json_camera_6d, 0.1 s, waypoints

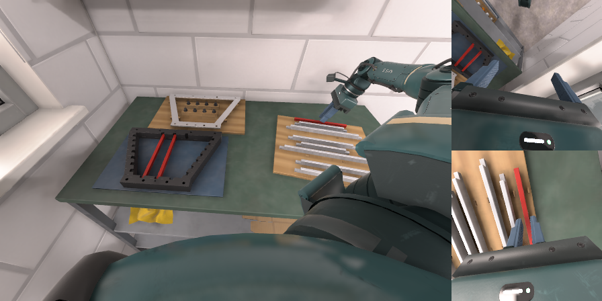R 398 -135 712, -33 58 75, 24 -72 66, 17. L -386 36 185, 0 68 73, -82 42 -39, 110. Base. Head -35 47. Camera 471, 0 -68 -73
{"right": {"position": [0.398, -0.135, 0.712], "rotation": [-0.914, -0.395, -0.095, 0.241, -0.715, 0.656], "gripper": 0.017}, "left": {"position": [-0.386, 0.036, 0.185], "rotation": [0.574, 0.599, -0.558, -0.819, 0.421, -0.391], "gripper": 0.110}, "base": [0.000, 0.000, 0.000], "head": [-0.612, 0.820]}

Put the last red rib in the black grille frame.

{"right": {"position": [0.398, -0.128, 0.720], "rotation": [-0.909, -0.406, -0.099, 0.248, -0.714, 0.654], "gripper": 0.017}, "left": {"position": [-0.386, 0.036, 0.185], "rotation": [0.574, 0.598, -0.558, -0.819, 0.421, -0.391], "gripper": 0.110}, "base": [0.000, 0.000, 0.000], "head": [-0.603, 0.820]}
